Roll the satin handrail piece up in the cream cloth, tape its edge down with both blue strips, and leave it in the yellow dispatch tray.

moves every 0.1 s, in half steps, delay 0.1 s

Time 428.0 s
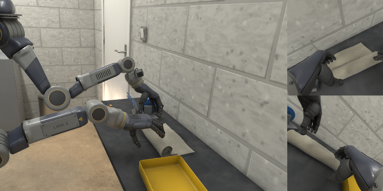C519 R508603434542589517583454531072t515503625i521590625m504590625r487591622l472592608e398588381 L511597475501595469407490465072t515497625i521410626m504409625r488409621l473409608e422574449

R497500500
hold
hold
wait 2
R497500500
hold
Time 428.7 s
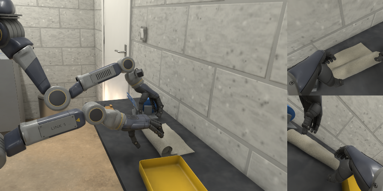C519 R508603434544588517583453531072t515503625i521590625m504590625r487591622l472592608e397588380 L511597475501595469407490465072t515497625i521410626m504409625r488409621l473409608e422574449

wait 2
Rt505502501i500504500m500501500
Rt532520499i501515497m500511501r500504500
Rt553546486i503533487m500531497r499519497l497507497
Rt550568468i505541479m500544489r497531493l493515492
Rt517575455i504535476m501543481r496545479l490525482
Rt488559461i503519484m501531480r496533480l491524480
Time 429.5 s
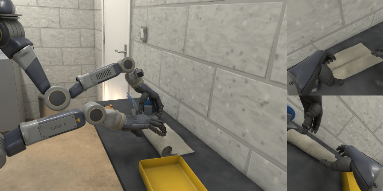C519 R508603434544588516583453531062t569545612i524623614m504621623r486610619l470598606e397588380 L511597475501595469407490465072t515497625i521410626m504409625r488409621l473409608e422574449

Rt480532479i501508492m500516488l494515486
R497500497t490510494i501503497m500507494r499506493
Rt493503500m500503498l498504496
R497506500t496502499i500501499
R497518500
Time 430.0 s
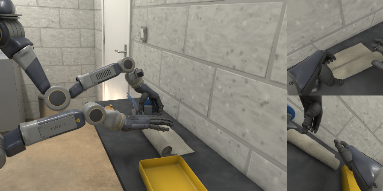C519 R508603433544588516583453531031t559602575i527643597m504653603r482644598l461619590e397588379 L511597475501595469407490465072t515497625i521410626m504409625r488409621l473409608e422574449

R494536497500498500500m500500499l500500499
R493556496m500501499
R494564497m500500499
R496558499m500499500l500503496
R501546501l499505494 L501498499
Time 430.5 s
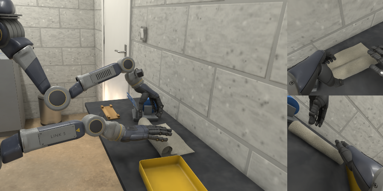C519 R507615433544588517583453531030t555604574i527644597m504654601r482645597l461618591e397589375 L511597475501595469407490465072t515497625i521410626m504409625r488409621l473409608e422574449

R514530506 L507498496504500499500
R531516511 L518496490510500499500t500501500r500499500
R545506517 L530496482513500499500
R552500521 L537494477517500497500
R555498521 L541494476520500497500
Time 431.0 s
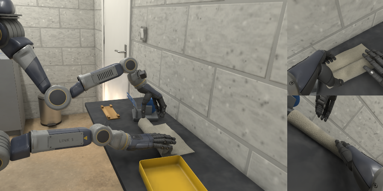C519 R514623436543588517583453531029t555604573i527644597m504653602r482645597l461621588e401588382 L515597473502597475407492464073t515497625i521410626m504409625r487409621l473409608e423573448

R558498521t501499502 L541496476520500497500i500499500m500499500l499498499
R561500521 L542494477520500497500
R561504521t500498503 L541496479518500499500
R558506521t500498503 L540496477517500497500
R557506520t500498504 L533496482514500497500
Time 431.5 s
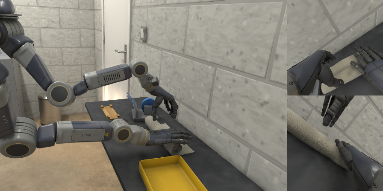C519 R530621442544588518582452531028t556605572i527644597m504653602r482645597l461621588e415583395 L527596468503600493407501464074t515497625i521409626m504409625r487408621l473410609e428568446

R552504518 L521496487511500497500
R542502517 L510496493507500499500
R528504511 L501498496
R514504506t498500501
Rt498501500
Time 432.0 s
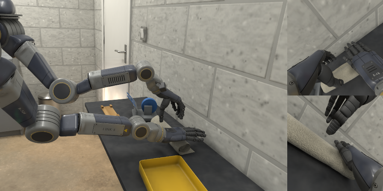C519 R544621448544588517583453531031t557603576i527644597m504653602r482645597l461621588e428577403 L533595465505600502407505464074t515497625i521409626m504408625r487408621l473410609e430565445

hold
Rt499501499
Rt501500499
Rt501500499
Rt501500499 L500500500t500502500i500498500
L499506499t500497500i500501500m500501500
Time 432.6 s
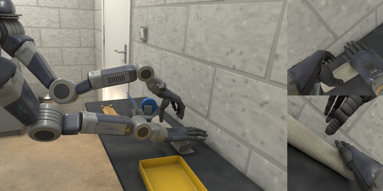C519 R545621448544588517582453531030t555604575i527644597m504653602r482645597l460621588e429576403 L533595465505600502407505464074t515497625i521409626m504408625r487408621l473410609e430565445

Rl500499500 L497514497t500499500r500501500l499497499
L496530496500498500500t501495500m500502500
L496540496t500499500i500501500m500503500r500503500l499499500
Rl499504495 L496544496t500498500m500501500
L497542497t500491500i500505500m500503500r500504500l500502500
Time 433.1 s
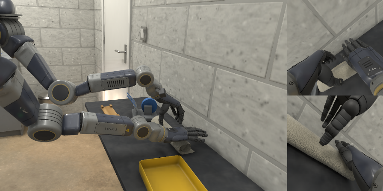C519 R545621448544588517582453531029t555604574i527644597m504653602r482645597l461618591e429576403 L532601464505600502407505463070t515495625i521410626m504410625r488410621l473409609e429567446

L497538497t500498500i500503500
Rt500500499 L499532499t500499500i500503500m500503500l500502500
L497524500t500498500r500505500l500504500
L497514500t500491499i500504500m500502500
Rt501500500 L499506501t500500499i500500499m500501500r500503500
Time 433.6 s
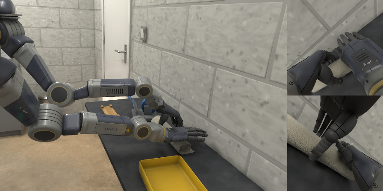C519 R545621448544588517583453531029t555604574i527644597m504653602r482645597l461621588e429576403 L532612463505600502407505463061t515490625i521414626m504414625r488416621l473414609e427569447

Lt500503500i500500499r500497500l500497500
Lt500505500i500499500
Lt500496500i500505500m500504500r500505500l500506500
Rt500500501 Lt500492500i500506500m500510500r500505500l500506500
Lt500495500i500505500m500505500r500505500l500505500
